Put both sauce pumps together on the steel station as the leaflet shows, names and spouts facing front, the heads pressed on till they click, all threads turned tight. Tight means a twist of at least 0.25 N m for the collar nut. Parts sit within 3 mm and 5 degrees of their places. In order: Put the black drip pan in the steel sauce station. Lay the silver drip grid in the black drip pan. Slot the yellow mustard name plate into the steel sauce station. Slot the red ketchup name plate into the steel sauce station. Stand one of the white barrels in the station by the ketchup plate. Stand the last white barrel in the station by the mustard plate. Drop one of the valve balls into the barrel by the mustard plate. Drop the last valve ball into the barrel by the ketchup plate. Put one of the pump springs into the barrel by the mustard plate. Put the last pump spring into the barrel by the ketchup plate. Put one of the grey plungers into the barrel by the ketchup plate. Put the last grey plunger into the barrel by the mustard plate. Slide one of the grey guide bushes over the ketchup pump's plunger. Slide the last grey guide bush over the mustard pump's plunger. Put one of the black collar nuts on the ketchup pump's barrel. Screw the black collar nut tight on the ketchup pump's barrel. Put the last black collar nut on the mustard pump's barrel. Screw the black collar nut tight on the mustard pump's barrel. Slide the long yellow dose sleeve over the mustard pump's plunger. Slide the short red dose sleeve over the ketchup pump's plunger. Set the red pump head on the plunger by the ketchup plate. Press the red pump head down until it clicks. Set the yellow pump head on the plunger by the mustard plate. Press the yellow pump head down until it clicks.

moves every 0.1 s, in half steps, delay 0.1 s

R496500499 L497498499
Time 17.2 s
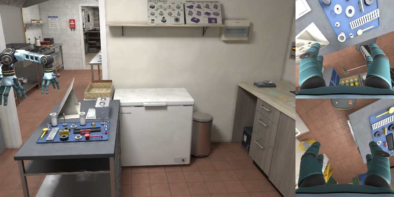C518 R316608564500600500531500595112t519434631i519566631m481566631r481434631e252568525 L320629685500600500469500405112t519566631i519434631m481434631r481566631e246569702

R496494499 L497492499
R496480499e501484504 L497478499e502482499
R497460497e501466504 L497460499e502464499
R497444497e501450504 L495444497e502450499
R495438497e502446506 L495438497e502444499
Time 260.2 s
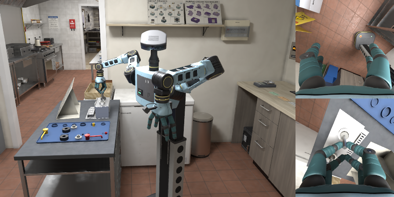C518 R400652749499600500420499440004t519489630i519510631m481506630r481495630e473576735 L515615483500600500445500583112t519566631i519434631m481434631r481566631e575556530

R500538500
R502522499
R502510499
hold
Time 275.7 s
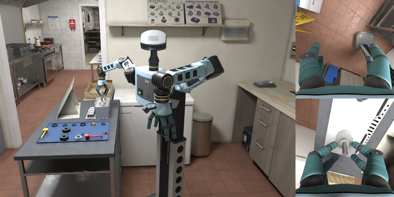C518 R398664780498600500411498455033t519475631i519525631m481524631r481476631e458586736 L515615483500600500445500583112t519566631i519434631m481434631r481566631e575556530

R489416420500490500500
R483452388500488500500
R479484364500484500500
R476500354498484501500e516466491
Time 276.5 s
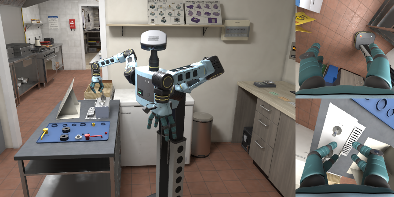C518 R392650746498600501417499444034t519475631i519525631m481525631r481475631e465573734 L515615483500600500445500583112t519566631i519434631m481434631r481566631e575556530

R480546357497484499500
R480550357497484499500
R480550359498484501500
R480550359498484501500
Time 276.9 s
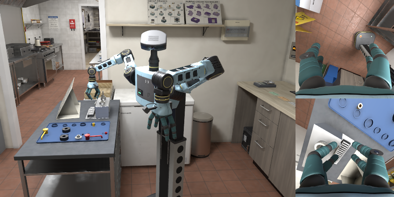C518 R388657723499600501422500437034t519475631i519525631m481525631r481475631e459574733 L515615483500600500445500583112t519566631i519434631m481434631r481566631e575556530

R480548359498484501500
R480548359498484501500
R480548359498484501500
R481550361498486501500
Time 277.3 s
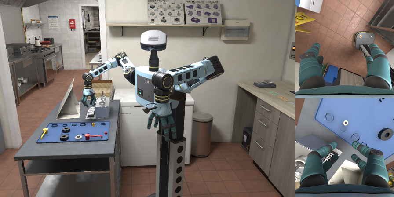C518 R385665701499600501428500431034t519475631i519525631m481525631r481475631e448580731 L515615483500600500445500583112t519566631i519434631m481434631r481566631e575556530

R479550362498486501500
R479548362498486501500
R479548362498484501500
R481548361498484501500
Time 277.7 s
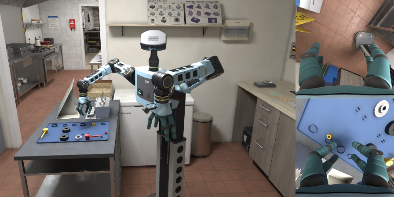C518 R381674678500600500434500425034t519475631i519525631m481525631r481475631e434593726 L515615483500600500445500583112t519566631i519434631m481434631r481566631e575556530

R481548361498484501500
R479546364499486503500e437586413
R482542378501486502500
R485534395501488502500
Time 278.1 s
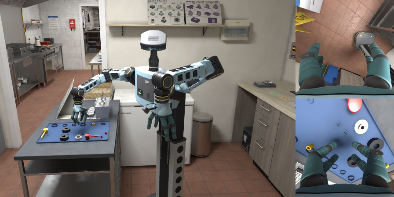C518 R377682655501600500441500419034t519475631i519525631m481525631r481475631e423609715 L515615483500600500445500583112t519566631i519434631m481434631r481566631e575556530

R491522433
R495510466
hold
hold
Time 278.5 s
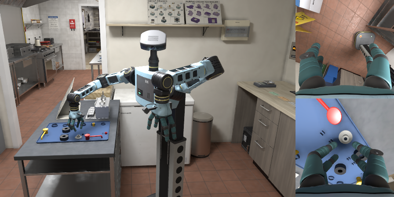C518 R375686641500600500445501417034t519475631i519525631m481525631r481475631e417617704 L515615482500600500445500583112t519566631i519434631m481434631r481566631e576556530

hold
hold
hold
R503500501
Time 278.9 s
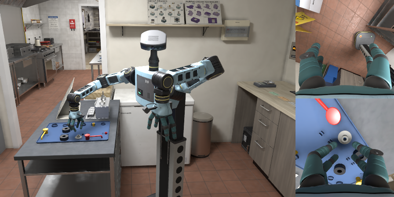C518 R375686641500600500445500416034t519475631i519525631m481525631r481475631e417617704 L515615483500600500445500583112t519566631i519434631m481434631r481566631e576556530

R503504503
R501522504
R500542506
R499556504
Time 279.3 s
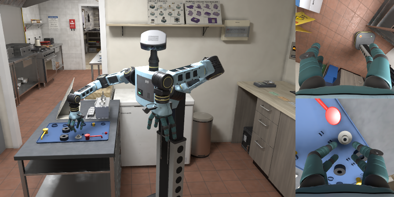C518 R375688642500600500445500416034t519475631i519525631m481525631r481475631e417617704 L515615483500600500445500583112t519566631i519434631m481434631r481566631e576556530

R499558503
R501548502
R501534502
R503520501
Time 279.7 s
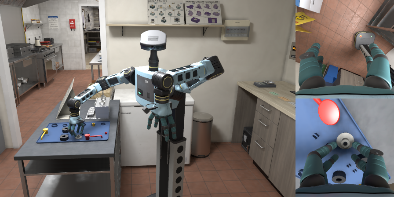C518 R375697642500600500445500416034t519475631i519525631m481525631r481475631e417620702 L515615483500600500445500583112t519566631i519434631m481434631r481566631e575556530

hold
hold
hold
hold
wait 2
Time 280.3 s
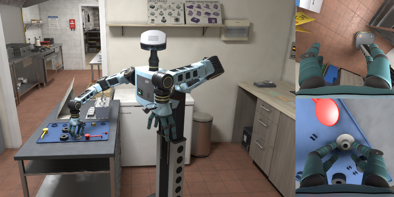C518 R375699642500600500445500416034t519475631i519525631m481525631r481475631e417621701 L515615483500600500445500583112t519566631i519434631m481434631r481566631e575556530

hold
hold
R501498502
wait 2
R501498502t500511500i500489500m500489500r500511500
Rt500504499i500495499m500495499r500505499
Rt500504500i500496500m500496500r500504500
Rt500505500i500495500m500495500r500505500
Rt500504500i500496500m500496500r500504500
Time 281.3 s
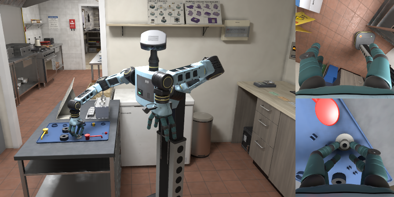C518 R375699642500600500445500416022t519480631i519519631m481519631r481481631e417621701 L515615483500600500445500583112t519566631i519434631m481434631r481566631e576556530

Rt500505500i500495500m500495500r500505500
Rt500503499i500494498m500496499r500504499
Rt500507497i500488495m500491496r500509496
Rt500510495i500483493m500487494r500513494
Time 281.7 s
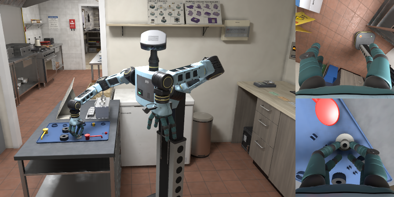C518 R375699642500600500445500416018t519483632i519518632m481514631r481486631e417621701 L515615483500600500445500583112t519566631i519434631m481434631r481566631e575556530

hold
Rt500512496i500483494m500492497r500508497
hold
Rt500511497i500483493
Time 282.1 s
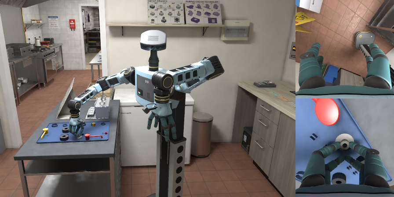C518 R375699642500600500445500416016t519484630i519517631m481506627r481494627e417621701 L515615483500600500445500583112t519566631i519434631m481434631r481566631e575556530

hold
hold
R505472523
R509446548
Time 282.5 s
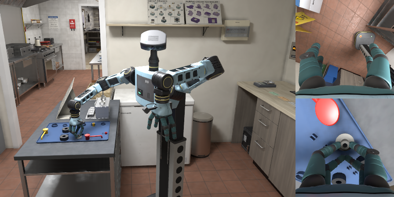C518 R375699642500600500445500416016t519485631i519517631m481506627r481494628e417621701 L515615483500600500445500583112t519566631i519434631m481434631r481566631e576556530

R515430581498500501500
R520430609
R524434629
R524436635
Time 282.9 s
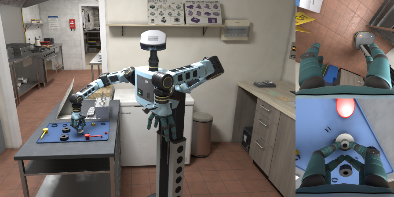C518 R376690652499600500445499416016t519485631i519517631m481506628r481494628e421613711 L515615483500600500445500583112t519566631i519434631m481434631r481566631e576556530

R525436637
R525436637
R525434637
R527436636e584406545
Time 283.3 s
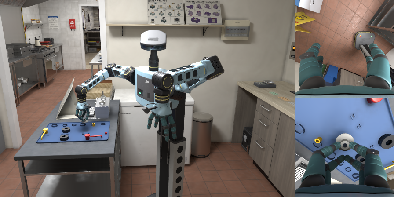C518 R380680674499600499445499416016t519485631i519517631m481506628r481494628e432597724 L515615483500600500444500583112t519566631i519434631m481434631r481566631e575556530

R526436639500500500500
R526436639
R526436639
R525436637500500500500
